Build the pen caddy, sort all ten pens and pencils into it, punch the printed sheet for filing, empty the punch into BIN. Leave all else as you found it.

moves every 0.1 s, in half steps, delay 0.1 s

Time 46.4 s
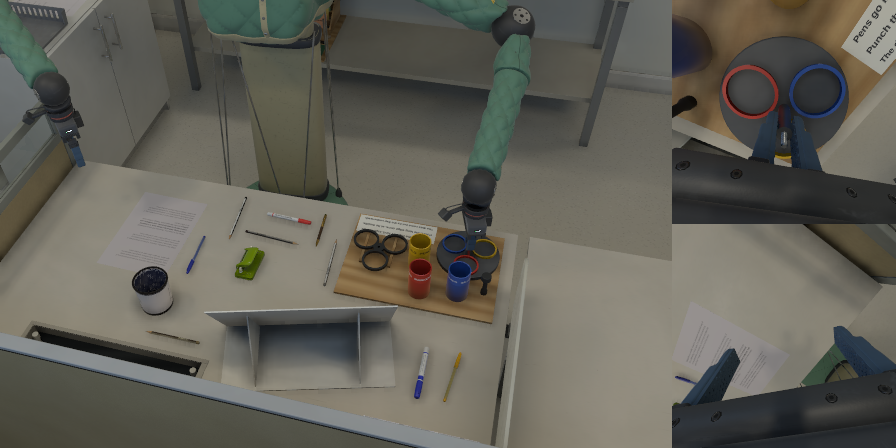C547 R308831636500600500452500588110e239737736 L580870577500600500508500600016e614771692

L500498503500610500500
L500498503500610500500
L500498503500610500500
L501498502500612500500
L501496502500590500500
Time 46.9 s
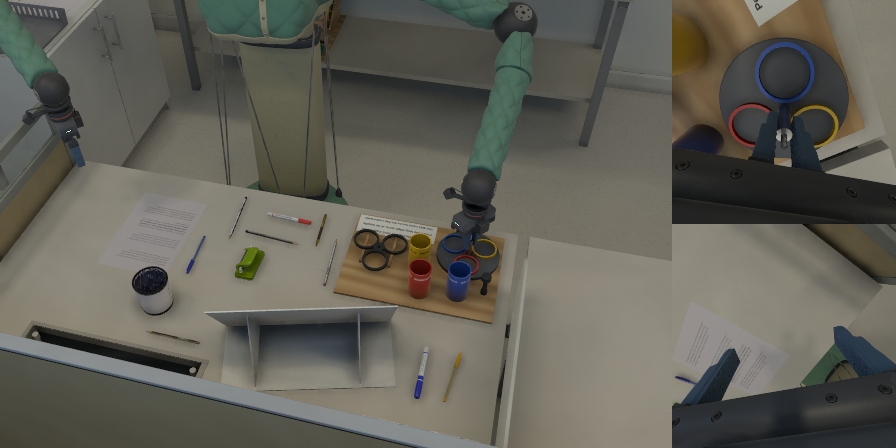C547 R307831637500600500452500588110e239737736 L580870577500600500590500544016e615768690

L500496503500544500500
L500496503499514498511
hold
hold
hold
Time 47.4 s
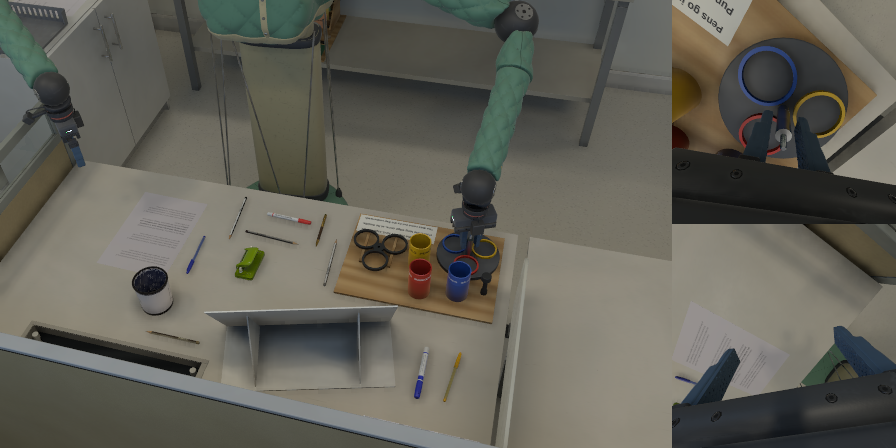C547 R308831637500600500452500588110e239737736 L580870578500600500599500516027e615766689

hold
hold
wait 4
L500464503
L496434501500502500540
L476418496500506500540
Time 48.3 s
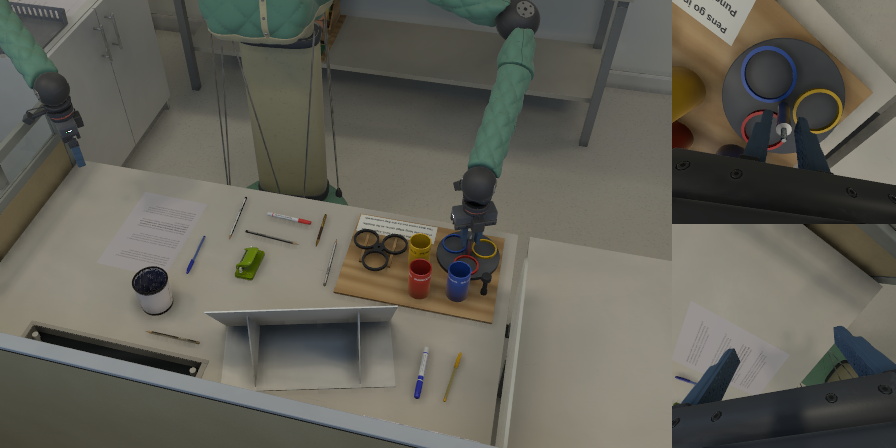C547 R308831636500600500452500588110e239737736 L580865577501600500599499516027e616765690

L448420494501510502540
L422432487500514500540
L402452480500516500522
L397470479501514502500
L402480482500514500500
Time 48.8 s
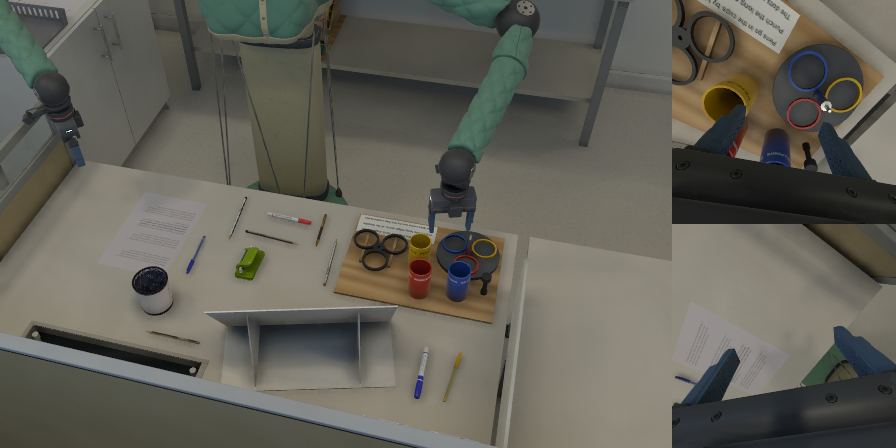C547 R307831637500600500452500588110e239737736 L564850574500600500600500505085e615763686

L419490487498512501500
L441498492498508501500
L469500497500504500500
L490498500500502500500
hold
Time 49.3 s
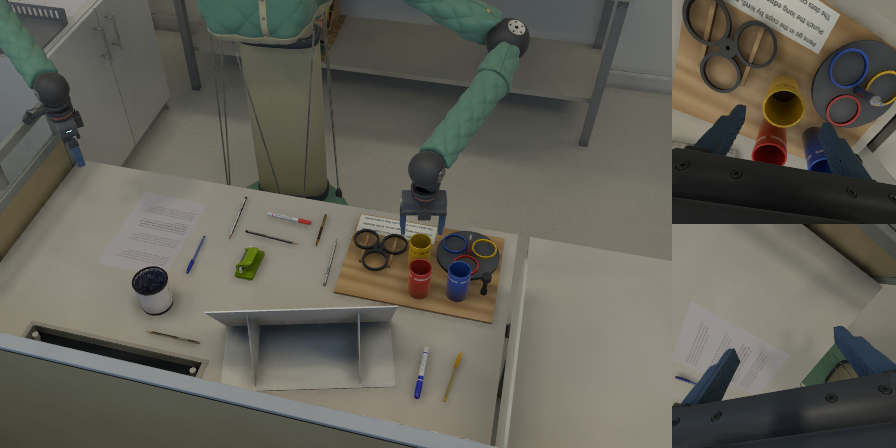C547 R307831636500600500452500588110e239737736 L545848570500600500600500496085e609773679

hold
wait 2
L501500502
L503500503
R500498503
hold
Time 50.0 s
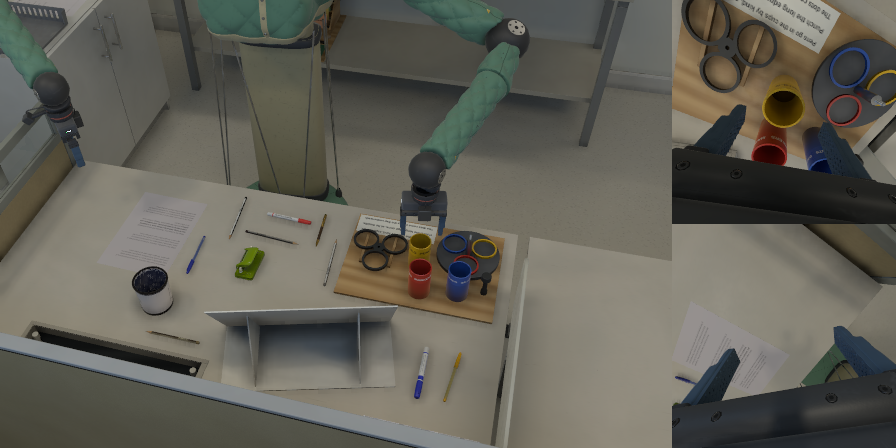C547 R307831636500600500452500588110e239737736 L546848570500600500600500496085e609773679

hold
L500522503
L498548501
L498554501
L500548500
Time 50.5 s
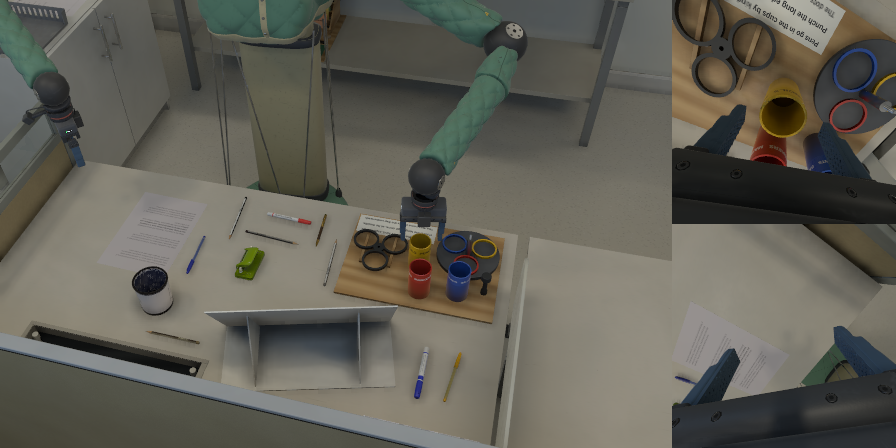C547 R307831637500600500452500588110e239737736 L546856570500600500600500496085e607776679

L501536502
L500526503500500500460
L500510503500500500460
L500500503500500500460
L500496503500500500460
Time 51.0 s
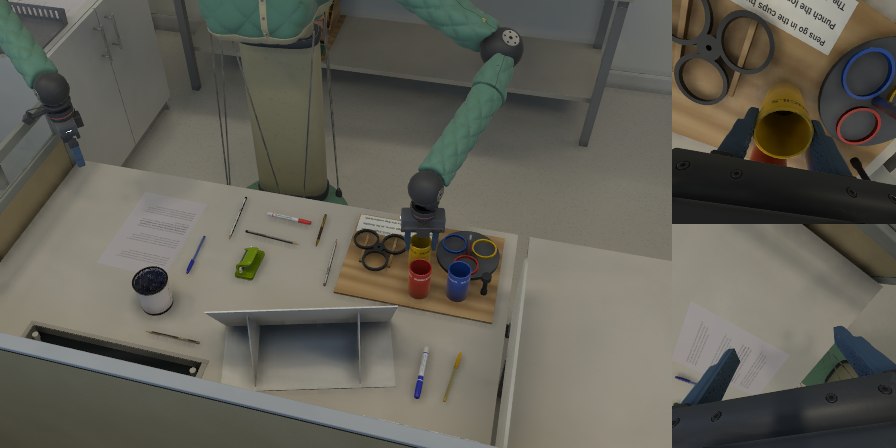C547 R307831637500600500452500588110e239737736 L546863570500600500600500496058e605780678

L500498503500500500490
L498498501500500500490
L498496501500500500490
hold
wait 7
L500468503500494500500
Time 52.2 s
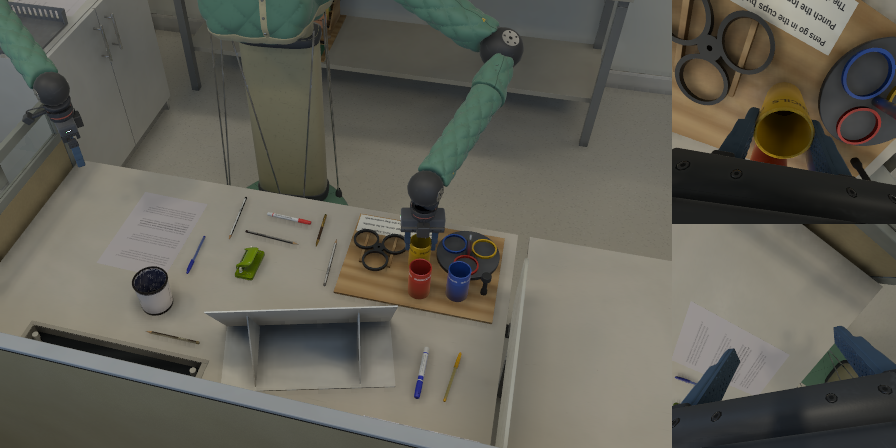C547 R307831637500600500452500588110e239737736 L546863570500600501600500496056e605780678

L501436502499486498500
L504406502499470498500
L508388506500452500500
L516372507500440500500
L528376508501438502500
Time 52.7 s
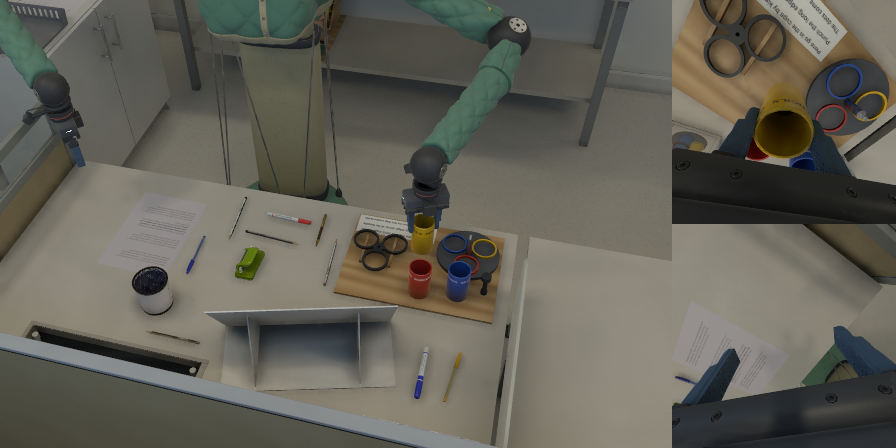C547 R307831637500600500452500588110e239737736 L547841571500600500597500525056e609772679

L546382511501436502500
L567398518500436500500
L593422524500436500500
L610456529500436500500
L612502529500436500500
